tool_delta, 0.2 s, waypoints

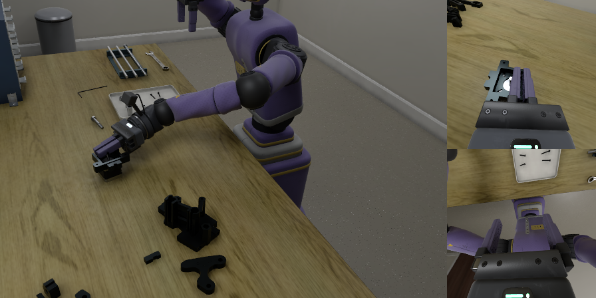R -72 366 1099, 0 100 0, -43 0 90, 68. L -235 559 777, -71 21 -67, -69 0 72, 4. Camera 621, 4 57 82, 100 -6 0

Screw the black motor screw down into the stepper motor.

R500500500 L499501501500500500496
